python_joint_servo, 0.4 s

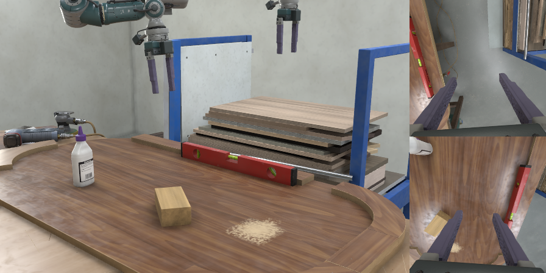R joints 18 44 -45 116 37 -90 50, 285 -193 286, 14 0 -99, 0 100 0, 56. L joints 60 46 -59 75 68 -93 22, 397 295 376, 0 0 -100, 0 100 0, 80. Torso joints 951. Camera 1313 -1159 500, -65 72 -25, 75 67 0
right.servo_j([0.321, 0.761, -0.787, 2.028, 0.648, -1.567, 0.870])
right.gripper.move(0.056)
left.servo_j([1.048, 0.811, -1.026, 1.310, 1.192, -1.617, 0.393])
left.gripper.move(0.080)
torso.move(0.951)

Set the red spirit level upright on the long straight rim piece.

right.servo_j([0.420, 0.415, -0.941, 1.717, 0.317, -1.433, 0.927])
left.servo_j([1.048, 0.811, -1.026, 1.309, 1.193, -1.617, 0.391])
